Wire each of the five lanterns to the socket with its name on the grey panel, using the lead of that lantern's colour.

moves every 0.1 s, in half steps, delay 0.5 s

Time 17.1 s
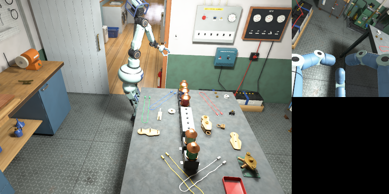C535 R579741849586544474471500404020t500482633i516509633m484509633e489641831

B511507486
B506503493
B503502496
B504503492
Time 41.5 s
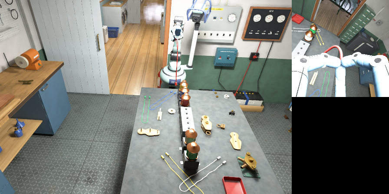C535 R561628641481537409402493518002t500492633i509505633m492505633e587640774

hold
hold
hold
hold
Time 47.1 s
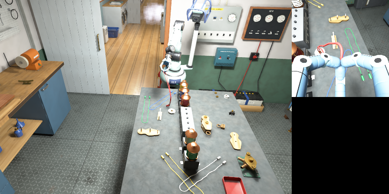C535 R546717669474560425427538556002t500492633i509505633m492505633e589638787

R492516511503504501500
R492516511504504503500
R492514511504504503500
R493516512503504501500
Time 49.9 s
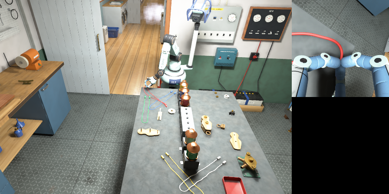C535 R504793727436577504500495600002t500492633i509505633m492505633e560662743

Rt500492499i505503499m494503499
Rt500490500i507504500m492505500
Ri508504501m492505501
Ri504503501
Rt500499500m498501500
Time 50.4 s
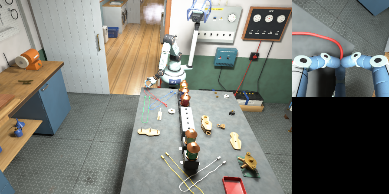C535 R504793727436576504500495600002t500492633i509505633m492505633e560662743

hold
R500498500
R500494500
R500488500
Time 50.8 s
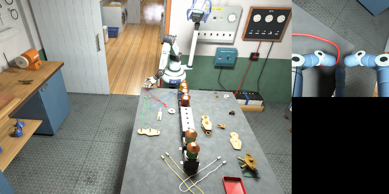C535 R504793727436576504500495600019t500482633i515508632m485509633e560662743

R500482500
R500470500
R500460500
R499458498
R499460498
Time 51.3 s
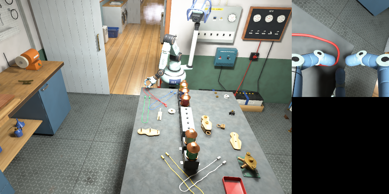C535 R504792727436576504500495600021t500481632i515509633m484509633e560662743

R500472500
hold
hold
R502498499
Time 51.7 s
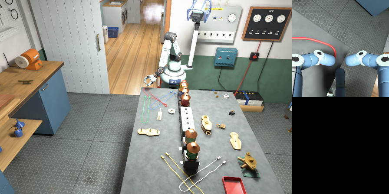C535 R504785727436576504500495600021t500481632i515509633m484509633e563658748

R513488496
R530474494500498500500
R555452490
R578434486501496502500
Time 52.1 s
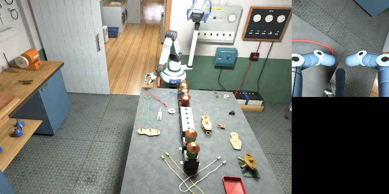C535 R504780727436576504500495600021t500481632i515509633m484509633e566654752

R591422482501494502500
R598416482501492502500
R601412483499488503500
R601412483499484503500
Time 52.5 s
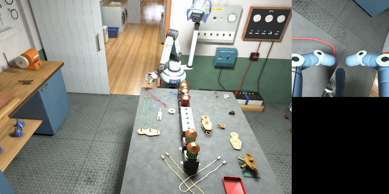C535 R508776726435576503499495600021t500481632i515509633m484509633e569652754

R600414482499482503500
R603414482500478504500
R606418483501474506500
R606428483499470507500
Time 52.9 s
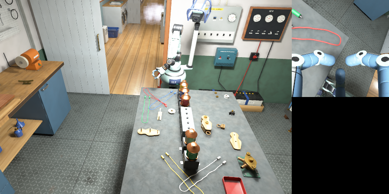C535 R526761723434575500495495600021t500481632i515509633m484509633e583643768

R611444481496466506500
R620458481495462509500
R622478480495458509500
R624492479493456508500
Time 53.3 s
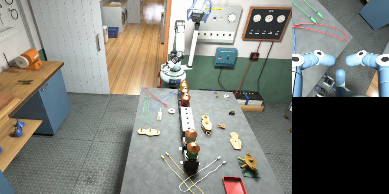C535 R550740719432572488478495598021t500481632i515509633m484509633e591638788

R620500481491454509500
R618502482491450509500
R612502482490448507500
R610502483489448505500
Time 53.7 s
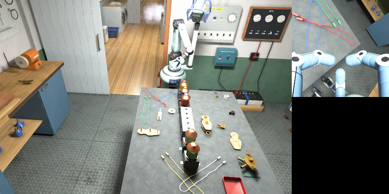C535 R575729715433567468454496588021t500481632i515509633m484509633e589637798

R611502481487448504500
R611504481486448503500
R611512481487448502500
R610522479487450502500
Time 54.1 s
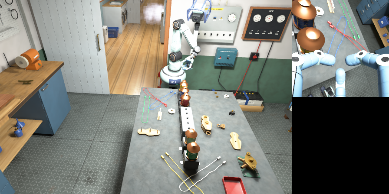C535 R598728710442561445429496570021t500481632i515509633m484509633e588637795

R598542481488456499500
R582556486490464498500
R555552490493474499500
R533538495496482500500
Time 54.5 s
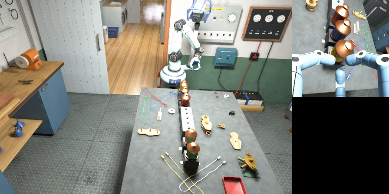C535 R626728706469552420406498535021t500481632i515509633m484509633e592637791

R513520498
hold
R500502500
hold
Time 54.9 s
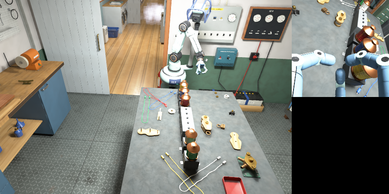C535 R646737702493545411400499507021t500481632i515509633m484509633e603639783

Ri501500500
Rt500493506i507504506m494504506
Rt500474515i524513515m477513515
Rt500454516i540523516m461523516
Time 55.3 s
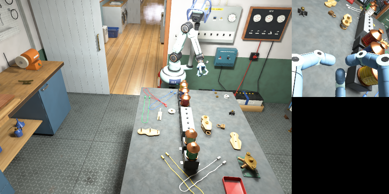C535 R648741702498544410400499502021t500481632i515509633m484509633e609641780

Rt500447508i547527508m453527508
Rt500460500i535520500m464521500
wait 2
Rm498501499
Rt500499498i502501498m498501498
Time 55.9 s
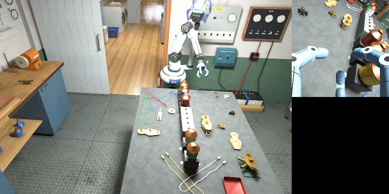C535 R649741702498544410400500502066t500458647i536521647m465520647e609641780

Rt500506502i494496502m505497502
Rt500509503m506496502
Ri494496502
Rt500509503i494497502m506496502
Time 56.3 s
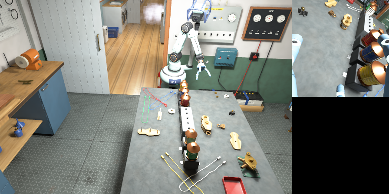C535 R649741702498544410400500502142t500418647i570540647m429541647e609641780

Rt500509503i493497502m506496502
Rt500509503i493497502m506497502
Rt500509502i494496502m507497502
Rt500508502i494496502m507497502
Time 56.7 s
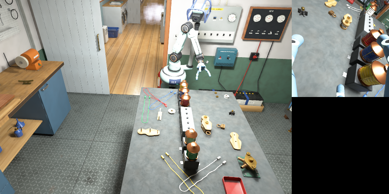C535 R649741702498544410400500502139t500423648i567538648m432539648e609641780

Rt500506501i494496501m506496501
Rt500505500i494496501m506496501
Rt500502500i494496501m506496501
Rt500502500i493496501m507496501
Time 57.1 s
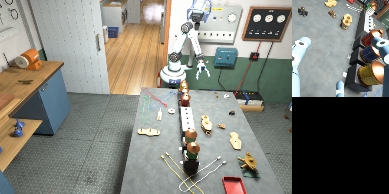C535 R649741702498544410400499502121t500433652i560535650m439535650e609641780

Rt500503500i493497501m507496501
Rt500503500i493497501m507496501 B499498497
Ri493496500m507496500 B499495490
Rt500503500i494496500m507496500 B498491483
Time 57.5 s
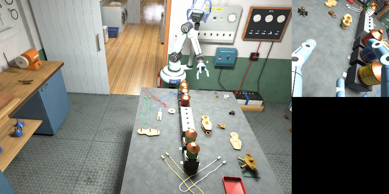C535 R649741702498544410400499502105t500442653i553530652m446531652e609641780

Ri494496500m507496500 B496486477
Rt500503500i494496500m506496500 B495482471
Rt500503500i494496500m506496500 B494479464
Rt500503499i494496499m506496499 B493477459
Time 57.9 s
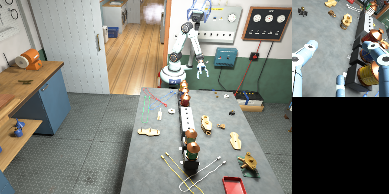C535 R648741702498544410400499502091t500445653i545526653m453527653e608641780

Ri494496499m507497499 B492474453
Rt500502499i494497499m507497499 B491471448
Rt500504499i494497499m506497499 B490469445
Rt500504499i494497499m506496499 B490468442
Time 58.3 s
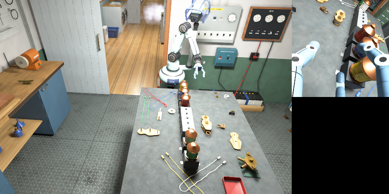C535 R636741699492544410400499509078t500448653i538522653m461522653e601641780

Rt500504499i494497499m506496499 B489466439
Rt500504499i494497499m506496499 B488464437
Rt500504499i494497499m506497499 B488463435
Rt500504499i494497499m506497499 B488463433
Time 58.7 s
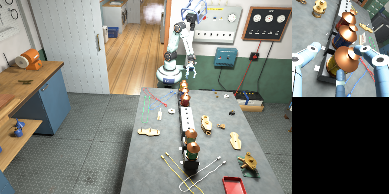C535 R610741697479544413403499523065t500451652i531518652m469518652e587641781

Rt500504499i495497499m505497499 B488462432
Rt500504499i495497499m505497499 B488463434
Rt500504498i495497498m505497498 B488464435
Ri495497498m505497498 B489465438
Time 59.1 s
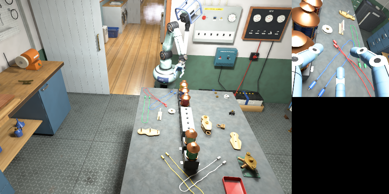C535 R576741699464544418408499540051t500456651i525514651m475514651e569641787

Rt500503498i495497498m505497498 B489466440
Rt500503498 B490469444
Rt500503498i496498499m504498499 B491471447
R504500498500500500500t500503499i496498499m503498499 B491472450
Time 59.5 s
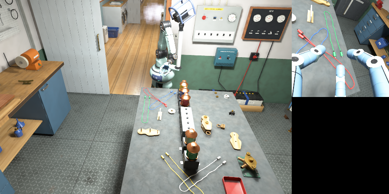C535 R539741709448544427419500558039t500461650i519511650m481511650e551641796

Ri496498499m503498499 B492475457
Rt500501500i497498499m503498499 B494478462
R500500500 B495482468
B496486474
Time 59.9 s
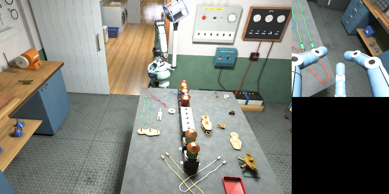C535 R509741724435544438431500572028t500465648i513508648m487508648e537641808

B497489480
B498492487
B499496494
B501499500
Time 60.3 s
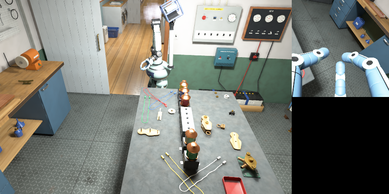C535 R491741738428544446440500580021t500468647i510506647m490506647e527641818

B505498505
B510496509
B515493513
B520490517
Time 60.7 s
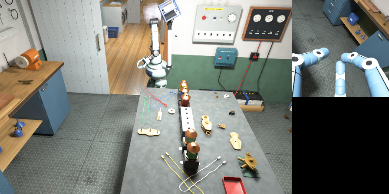C535 R480741747424544452446500584018t500468646i509505646m491505646e523641823

B523488521
B528487525
B532485529
B537483533
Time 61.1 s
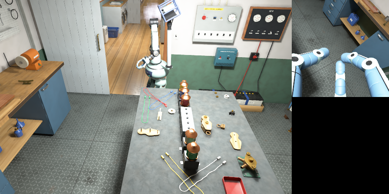C535 R479741746424544451446500584018t500468646i509505646m491505646e521641823

B541481536
B544480539
B547479542
B550478545
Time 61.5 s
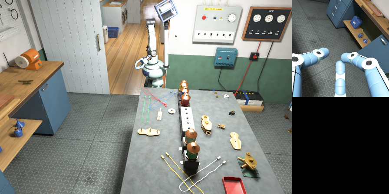C535 R475741741428544447441500580018t500468646i509505646m491505646e512641820

B554476548
B556475550
B558474551
B562473555
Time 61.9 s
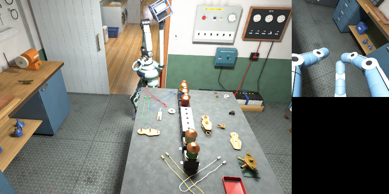C535 R467741731434544439432500573018t500468646i509505646m491505646e496641814

B564472557
B565472558
B566471558
B567471558
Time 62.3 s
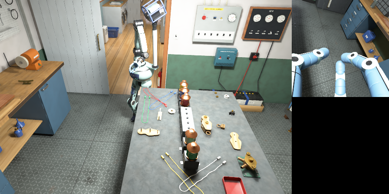C535 R460741717443544430422500563018t500468646i509505646m491505646e477641803

B568471559
B567471559
B567471560
B568471560
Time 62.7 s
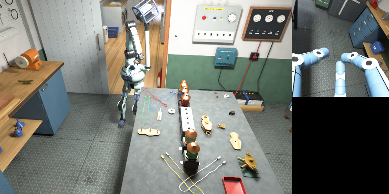C535 R454741699456544421413500549018t500468646i509505646m491505646e456641787

B568471560
B565472558
B563473556
B563473556
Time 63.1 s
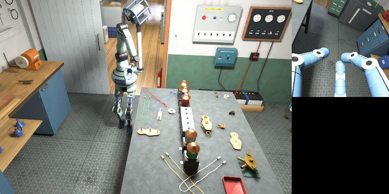C535 R451741680471544415405500532018t500468646i509505646m491505646e437641766

B562473554
B559474552
B556475550
B552476547
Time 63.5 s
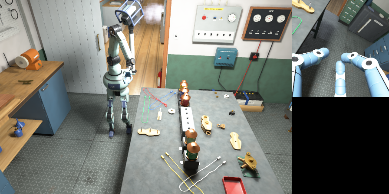C535 R452741659487544411401500515018t500468646i509505646m491505646e423641743

B550478544
B546479541
B542481538
B538482534
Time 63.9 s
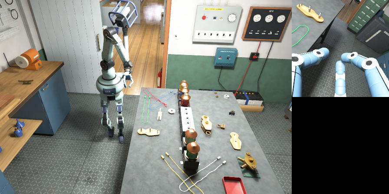C535 R455741644500544410400500500018t500468646i509505646m491505646e413641719

B534484530
B530486527
B526488523
B521490519
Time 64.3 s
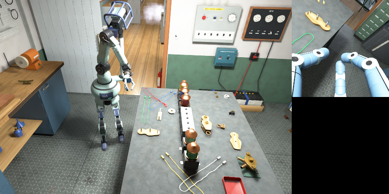C535 R461741628514544411401500484018t500468646i509505646m491505646e409641698

B516492515
B512494511
B508496507
hold
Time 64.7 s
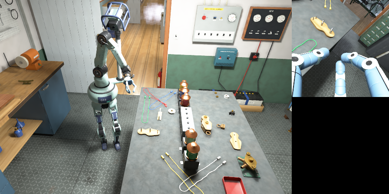C535 R466741619522544413403500475018t500468646i509505646m491505646e407641684

B503498504
B508496510
B516492519
B523489527
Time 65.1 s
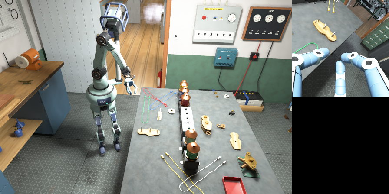C535 R469741615527544414405500470018t500468646i509505646m491505646e407641676

B529486533
B535483540
B539480546
B544479552
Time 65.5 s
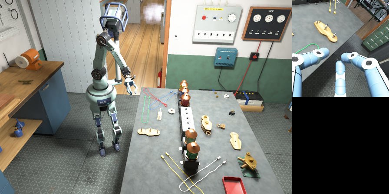C535 R470741615528544415405500469018t500468646i509505646m491505646e407641674

B550477559
B554475563
B557474566
B560473569
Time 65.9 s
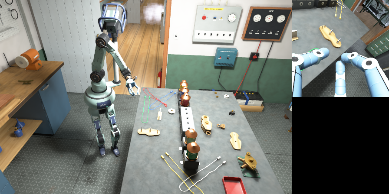C535 R476741609536544418409500459018t500468646i509505646m491505646e407641663

B563472573
B564471575
B564471575
B566470577
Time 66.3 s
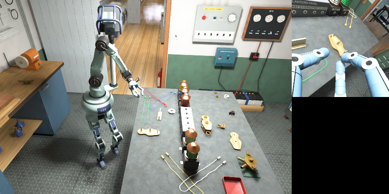C535 R488741603550544425417500444018t500468646i509505646m491505646e410641644

B565471575
B563472573
B561473571
B559473569
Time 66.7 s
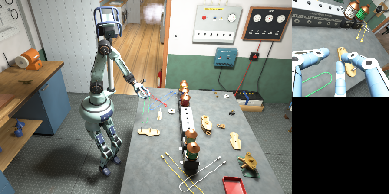C535 R504741597565544438431500428018t500468646i509505646m491505646e419641621

B555474564
B552476561
B548478557
B542480550
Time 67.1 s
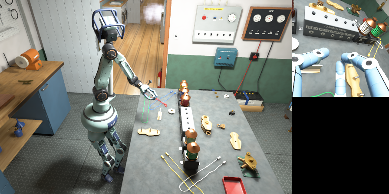C535 R522741596577544455449500414018t500468646i509505646m491505646e434641600

B537482543
B531485537
B525487530
B519490523
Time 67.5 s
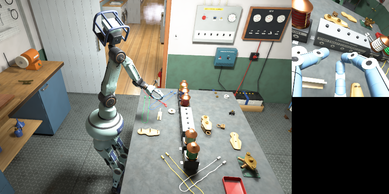C535 R537741598585544471468500405018t500468646i509505646m491505646e450641584

B513494515
B507497508
hold
B499502497
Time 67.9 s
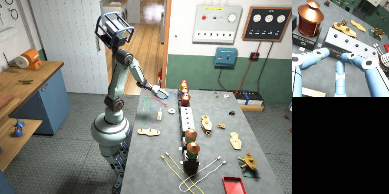C535 R547741601588544483481500402018t500468646i509505646m491505646e463641576

B497507492
B495509489
hold
hold
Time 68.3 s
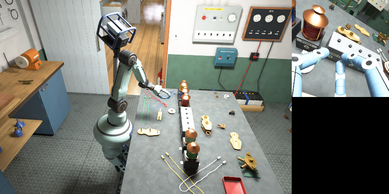C535 R551741603589544488486500401018t500468646i509505646m491505646e468641573

hold
hold
hold
hold
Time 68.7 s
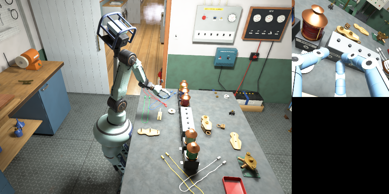C535 R551741604589544486484500401018t500468646i509505646m491505646e467641575

hold
hold
hold
hold
